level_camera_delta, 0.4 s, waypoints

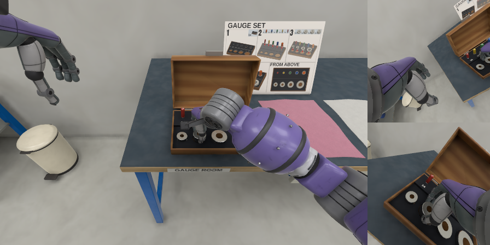R 49 428 365, 0 100 0, -18 0 98, 35, tips 14 19 124, 21 69 125, 4 70 126, -12 63 122. L -239 185 282, -1 100 0, 0 0 -100, 61, tips 15 -9 125, 21 -84 125, 4 -85 125, -12 -85 122. Base. Head 0 46. Camera 1288, 0 72 70, 100 0 0

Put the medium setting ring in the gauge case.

R499504499500500500485t502525494i499486496m501490497r500500500 L500500500500500500501t500500500i500500500m500500500r500500500 B500500500 E500500
